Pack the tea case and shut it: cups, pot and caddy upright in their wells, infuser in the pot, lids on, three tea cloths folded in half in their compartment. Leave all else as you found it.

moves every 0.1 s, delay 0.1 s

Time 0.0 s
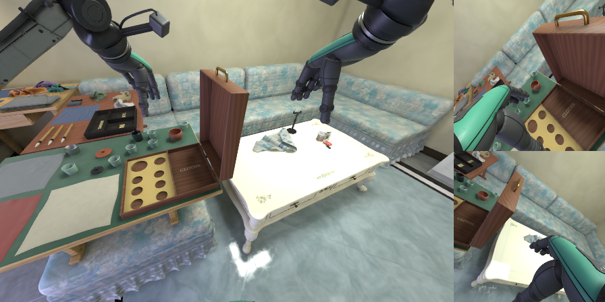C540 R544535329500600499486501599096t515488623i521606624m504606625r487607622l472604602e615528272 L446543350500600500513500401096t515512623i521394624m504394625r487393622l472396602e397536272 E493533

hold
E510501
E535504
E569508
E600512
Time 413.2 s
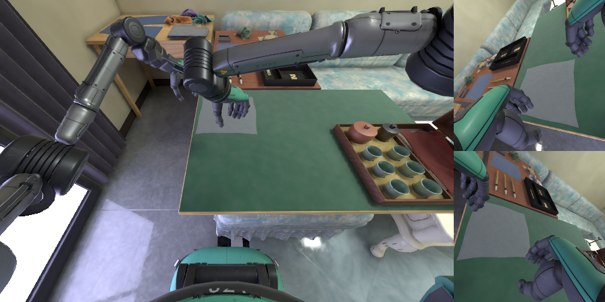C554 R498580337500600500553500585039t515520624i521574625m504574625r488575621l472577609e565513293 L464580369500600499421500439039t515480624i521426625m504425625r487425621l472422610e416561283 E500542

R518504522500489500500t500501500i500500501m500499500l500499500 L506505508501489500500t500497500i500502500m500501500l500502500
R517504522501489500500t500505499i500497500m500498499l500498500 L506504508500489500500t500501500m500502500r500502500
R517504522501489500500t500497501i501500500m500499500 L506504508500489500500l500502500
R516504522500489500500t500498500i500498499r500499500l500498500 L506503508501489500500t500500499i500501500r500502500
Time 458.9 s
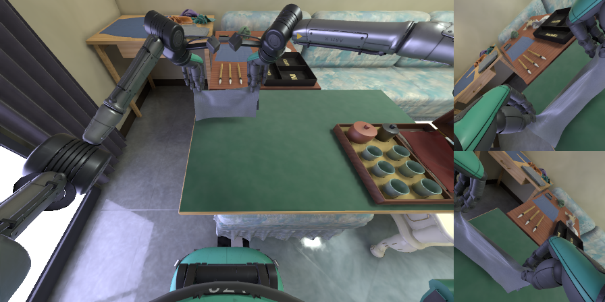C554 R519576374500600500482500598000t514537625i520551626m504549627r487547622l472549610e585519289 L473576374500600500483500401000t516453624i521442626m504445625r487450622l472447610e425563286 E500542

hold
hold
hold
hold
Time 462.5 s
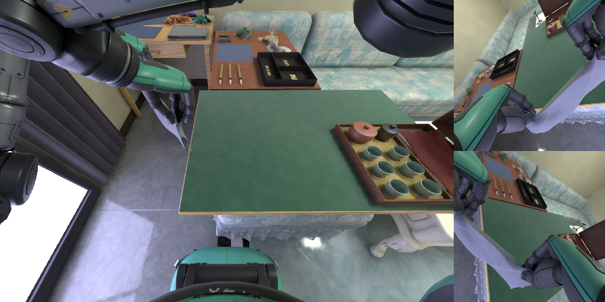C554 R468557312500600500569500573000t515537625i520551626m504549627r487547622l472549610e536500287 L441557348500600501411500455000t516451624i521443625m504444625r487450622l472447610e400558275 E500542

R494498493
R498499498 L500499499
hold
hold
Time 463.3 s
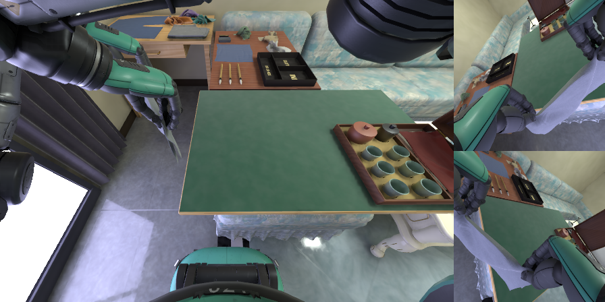C554 R465556308500600500572500569000t515537625i520551626m504549627r487547622l472549610e531500285 L439556346500600500408500460000t516451624i521443625m504444626r487450622l472447610e400557275 E500542

hold
hold
hold
hold
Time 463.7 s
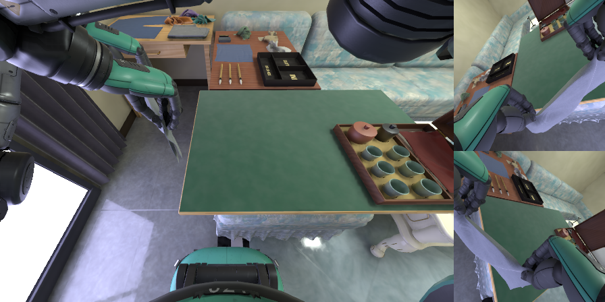C554 R465556308500600500572500569000t515537625i520551626m504549627r487547622l472549610e531500285 L439556346500600500408500460000t516451624i521443625m504444626r487450622l472447610e400557275 E500542

hold
hold
hold
hold
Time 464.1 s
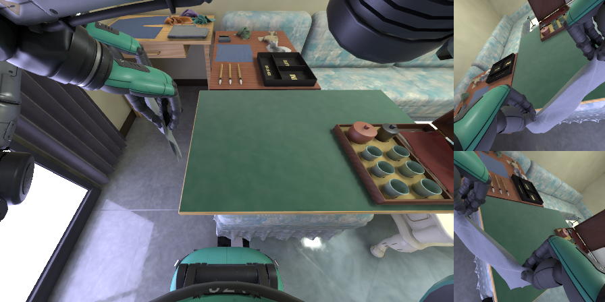C554 R465556308500600500572500569000t515537625i520551626m504549627r487547622l472549610e531500285 L439556346500600500408500460000t516451624i521443625m504444626r487450622l472447610e400557275 E500542

hold
hold
hold
hold
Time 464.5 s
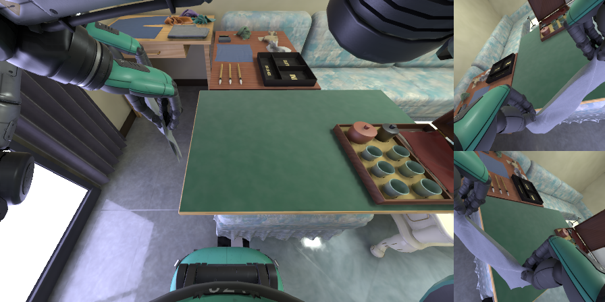C554 R465556308500600500572500569000t515537625i520551626m504549627r487547622l472549610e531500285 L439556346500600500408500460000t516451624i521443625m504444626r487450622l472447610e400557275 E500542

hold
hold
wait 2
B499495497
B498484491
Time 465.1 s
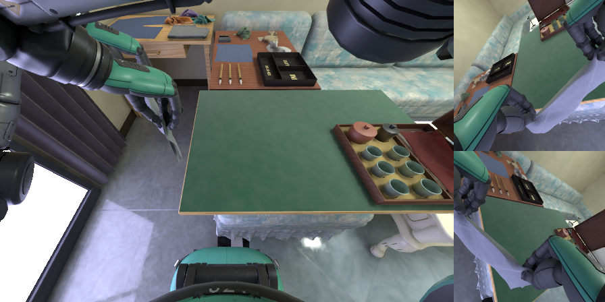C554 R465556308500600500572500569000t515537625i520551626m504549627r487547622l472549610e531500285 L439556346500600500408500460000t516451624i521443625m504444626r487450622l472447610e400557275 E500542

L502499499 B497471484
R506498500500501501500 B496460477
B494452471
B493445468
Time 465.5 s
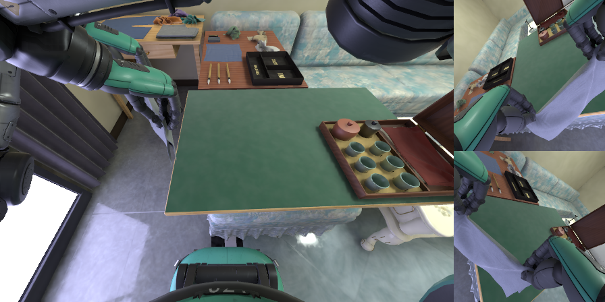C554 R465556308501600500573500569000t515537625i520551626m504549627r487547622l472549610e532500285 L439556346501600500408501460000t516451624i521443625m504444626r487450622l472447610e400557275 E500542

B493440466
B492438464
B492439464
B493443466
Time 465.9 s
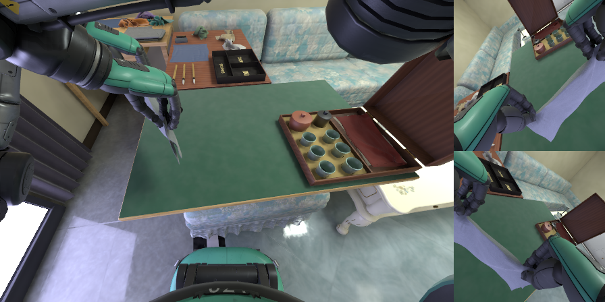C554 R464556308500600500573500568000t515537625i520551626m504549627r487547622l472549610e531500285 L439556346500600500408500460000t516451624i521443625m504444626r487450622l472447610e400557275 E500542

B494448470
B494456474
R498500499 B496466480
B498478486
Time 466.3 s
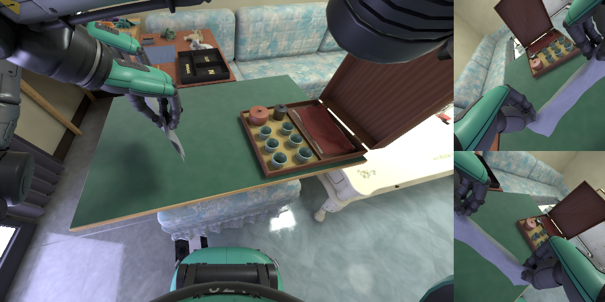C554 R464556308500600500573500568000t515537625i520551626m504549627r487547622l472549610e533500285 L439556346500600500408500460000t516451624i521443625m504444626r487450622l472447610e402557275 E500542

B499489493
B502493494
B507486487
B513473475
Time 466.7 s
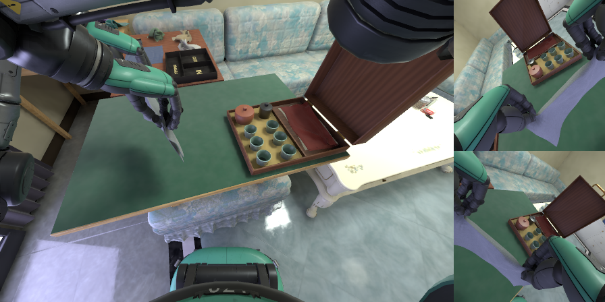C554 R465556308500600500573500568000t515537625i520551626m504549627r487547622l472549610e531500286 L439556346500600500408500460000t516451624i521443625m504444626r487450622l472447610e400557275 E500542

B518460465
B522450457
B525444452
B525443449
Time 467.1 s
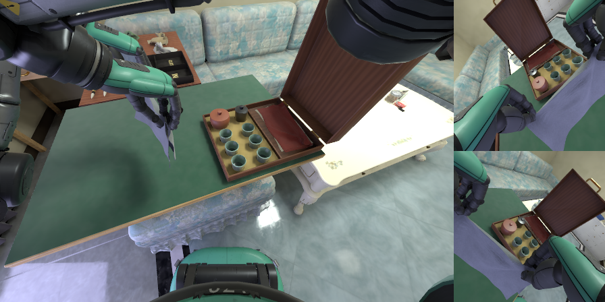C554 R465556308500600500573500568000t515537625i520551626m504549627r487547622l472549610e536500286 L439556346501600500408501460000t516451624i521443625m504445626r487450622l472447610e404557278 E500542

B524445450
Lt501485493 B522449454
B520456460
B516466469
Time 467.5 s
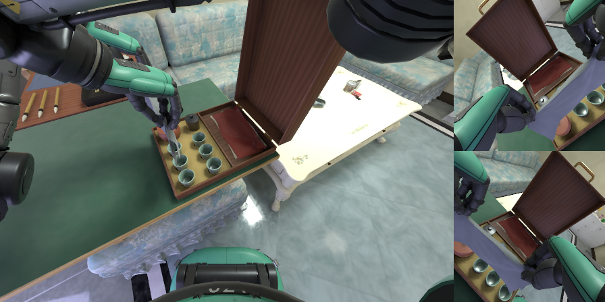C555 R465556308500600500573500568000t515537625i520551626m504549627r487547622l472549610e531500285 L439556346500600500408500460000t516450623i521442626m504445625r487450622l472447610e399557275 E500542

B510478479
B504490491
Lr500499500
Lt502488493
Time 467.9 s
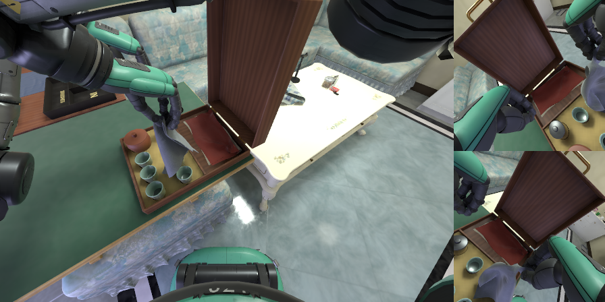C555 R464556308499600500573501568000t515537625i520551626m504549627r487547622l472549610e530500285 L439556346499600499408499460000t515449623i521442626m504447625r487450622l472447610e398557274 E500542

hold
hold
Lt501495497i500507497m500502499
Lt500504501i500502500m499499501
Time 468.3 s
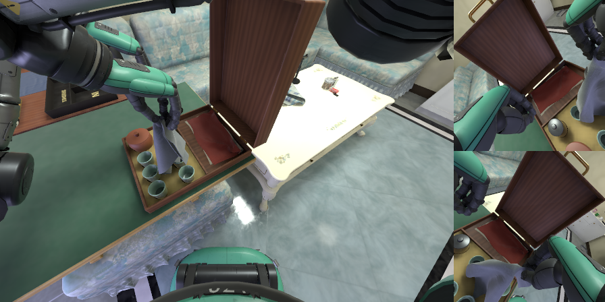C554 R465556308500600500573500568000t515537625i520551626m504549627r487547622l472549610e531500286 L439556346500600500408500460000t515449622i521442626m504447624r487449622l472447610e400557275 E500542

hold
Lt500503500
hold
hold
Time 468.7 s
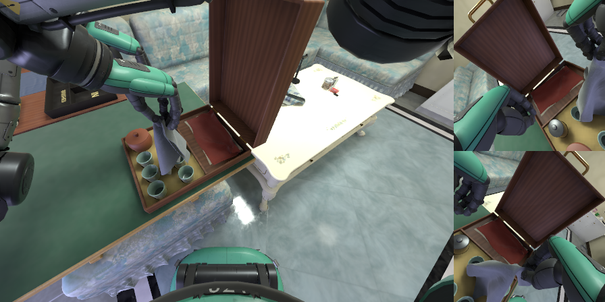C554 R465556308500600500573500568000t515537625i520551626m504549627r487547622l472549610e531500285 L439556346500600500408500460000t515453623i522443626m503446625r487449622l472447610e400557275 E500542

Lt500499500i500501499
Lt501496499i500503499m501501499
Lt501492498i500505498m501502499
Lt501499500i500501499m501501499
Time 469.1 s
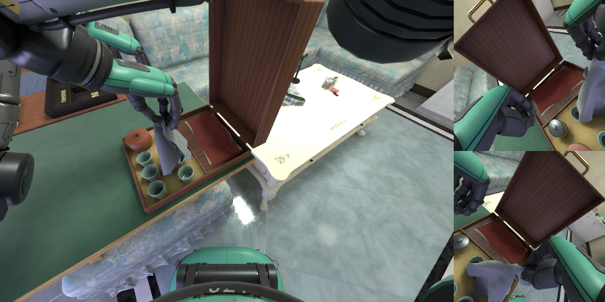C554 R465556308500600500573500568000t515537625i520551626m504549627r487547622l472549610e531500285 L439556346500600500408500460000t515454623i521444625m503446625r487449622l472447610e399557275 E500542

Li499501500
Li499501500
hold
Li500502499
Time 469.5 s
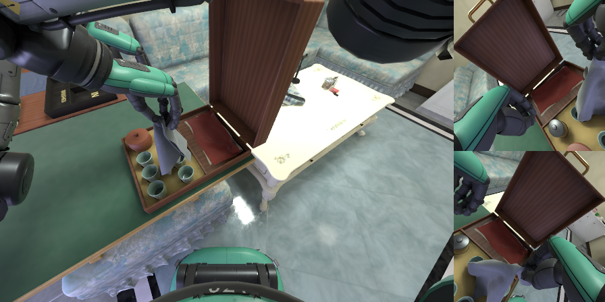C554 R465556308500600500573500568000t515537625i520551626m504549627r487547622l472549610e531500285 L439556346500600500408500460000t515454623i521443626m504446625r487449622l472447610e399557275 E500542

hold
hold
hold
hold
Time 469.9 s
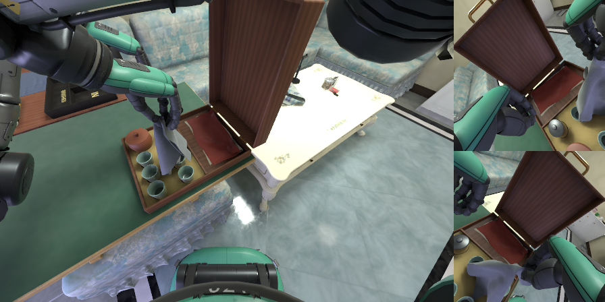C554 R465556308500600500573500568000t515537625i520551626m504549627r487547622l472549610e531500285 L439556346500600500408500460000t515454623i521443625m504446625r487449622l472447610e399557275 E500542

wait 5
R499495500 L495496498
R499491500 L490493496t501500500m499500500r500499500l501499500
R499488500 L485490494t500507501i500498500m500495500r500494500l500494500e489492495
R498488500 L481488493t500508501i499500500m500497500l500495500e484488491
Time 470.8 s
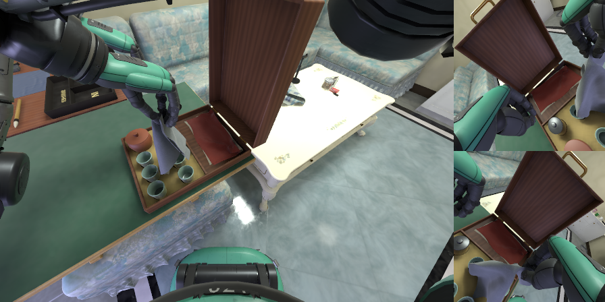C554 R464553308500600500573500568000t515537625i520551626m504549627r487547622l472549610e531499285 L436554345500600500408500460000t515454623i521443625m504446625r487448622l472447610e399556274 E500542

R498488500 L476488491500497500500t500514501i500494500m500492500r500490500l500493500e483489488
R498488500 L473490490500494500500t500506501i500499500m500498501r500496500
R499488500 L470494488500490500500t500509500i500494500m500494500r500493500l500493500
R499488500e498491494 L467497486500487500500t500503500i500498500m500498500r500497500
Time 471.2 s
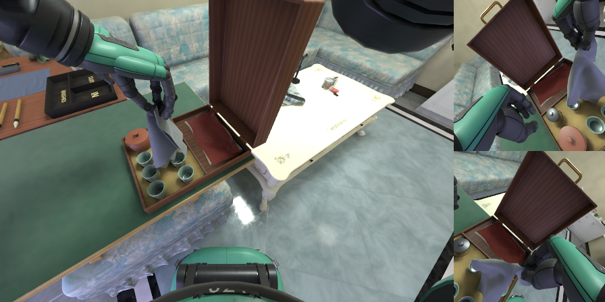C554 R463549308500600500573500568000t515537625i520551626m504549627r487547622l472549610e530498284 L426550341500600500411500455011t515466624i521440625m504440625r487440622l472439610e392552270 E500542

R498488500 L465498485500485500500t500508500i500492500m500492500r500492500l500492500
R498488500 L465498485500485500500t500502500i500498500m500498500r500498500l500497500
R498488500 L466498486500485500500t500507500i500493500m500494500r500494500l500493500
R498488500500499500500e498491493 L466499486499485501500t500502500i500498500m500498500r500498500l500498500
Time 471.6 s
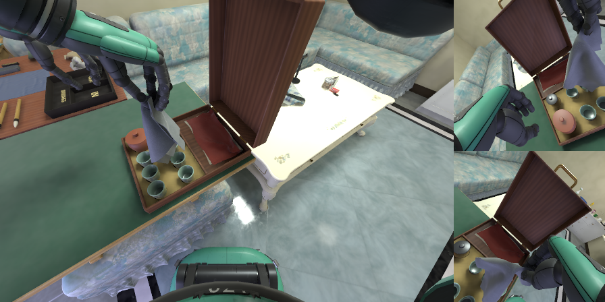C554 R463543309500600500573500568000t515537625i520551626m504549627r487547622l472549610e529495282 L411549335500600501423501436022t515472624i521434625m504434625r487434622l472432610e384552258 E500542

R498488499500498500500 L466499486499485501500t500508500i500493500m500493500r500493500l500493500
R497487498500497500500 L466498486500485500500t500502500i500498500m500498500r500498500l500498500
R497487497500496500500 L466498486500485500500t500507500i500493500m500493500r500493500l500493499
R497487497500495500500e501490493 L466499486500486500500t500502500i500498500m500498500r500498500l500498499
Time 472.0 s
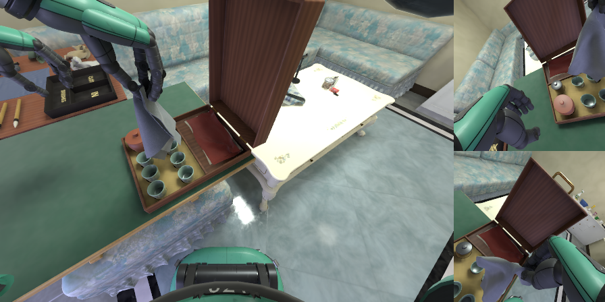C554 R462538308500600500571500571000t515537625i520551626m504549627r487547622l472549610e528491279 L396548329500600500439500420033t515477624i521429625m504429625r487428622l472427610e377550246 E500542

R498487497501494500500e502487491 L470499487500487500500t500507500i500493500m500493500r500493500l501493500
R497487496501494500500e501489492 L474499489500489501500t500502500i500498500m500498500r500498500l501498500
R497488496500495500500e501493494 L481499492499492501500t500506500i500495500m500495500r500495500l500495500
R498489498500496500500 L487499494499494500500
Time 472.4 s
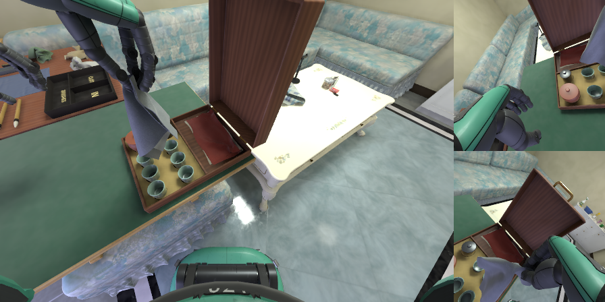C554 R460533307500600500564500576000t515537625i520551626m504549627r487547622l472549610e529487276 L384548324500600501455501411044t514482624i521423625m504423625r487423622l473421609e374549237 E500542

R499494499 L493500497
Ll500499500
hold
hold
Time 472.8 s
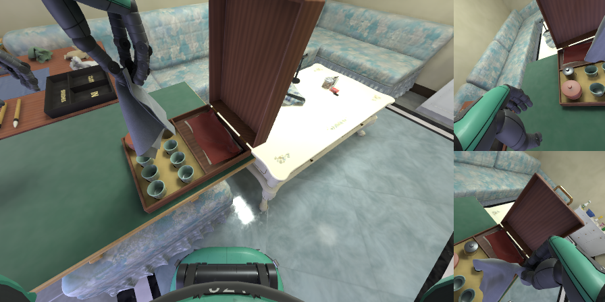C554 R460531306500600500562500578000t515537625i520551626m504549627r487547622l472549610e529486275 L381548323500600500458500409050t514486624i521421625m504421625r487420622l472418609e374550236 E500542

hold
hold
B499502502
B496507507
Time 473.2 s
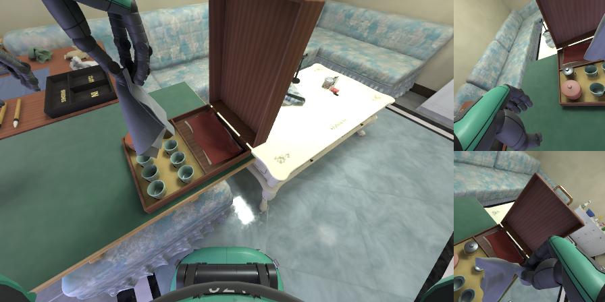C554 R460531306500600500562500578000t515537625i520551626m504549627r487547622l472549610e529486275 L381548323500600500458500409050t514486624i521421625m504421625r487420622l472418609e374550236 E500542

B492515514
R497499498500500500500 B489523521
B485529527
B482533531
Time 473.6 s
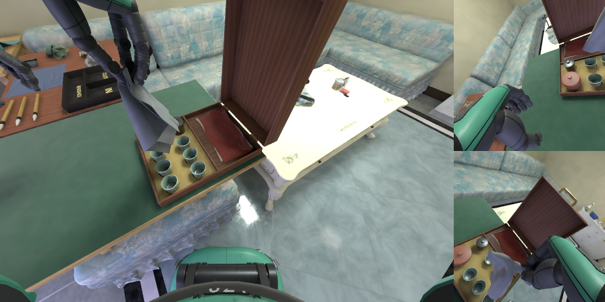C555 R460531306500600500562500578000t515537625i520551626m504549627r487547622l472549610e531486275 L381548323500600500458500409050t514486624i521421625m504421625r487420622l472418609e375550238 E500542

B480537534
B480539537
B479539538
B479538537
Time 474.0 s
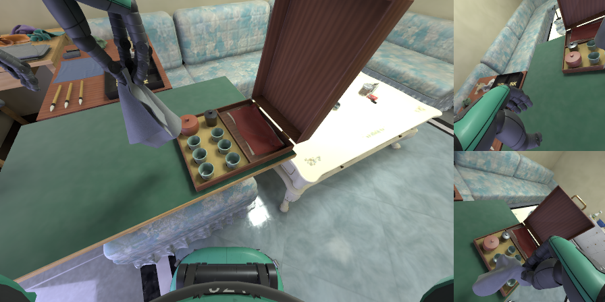C554 R460531306500600500562500578000t515537625i520551626m504549627r487547622l472549610e532486276 L381548323500600500458500409050t514486624i521421625m504421625r487420622l472418609e377550239 E500542

B481536534
B483532530
B486526525
B489520519
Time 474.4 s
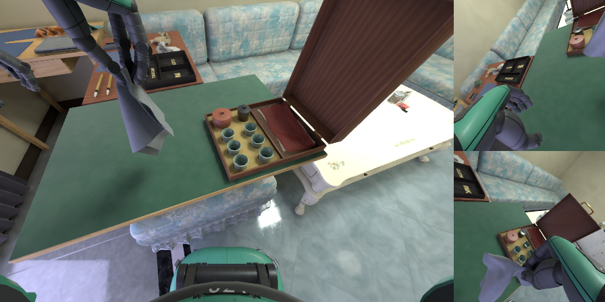C554 R460531306500600500562500578000t515537625i520551626m504549627r487547622l472549610e532486276 L381548323501600500458500409050t514486624i521421625m504421625r487420622l472418609e377550238 E500542

B493513513
B497507506
B501508508
B503518520
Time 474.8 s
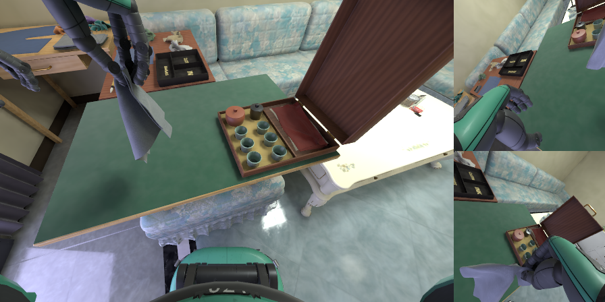C554 R460531306500600500562500578000t515537625i520551626m504549627r487547622l472549610e529486275 L381548323500600500458500409050t514486624i521421625m504421625r487420622l472418609e375550236 E500542

B504531535
B504542545
B504547550
B504546549
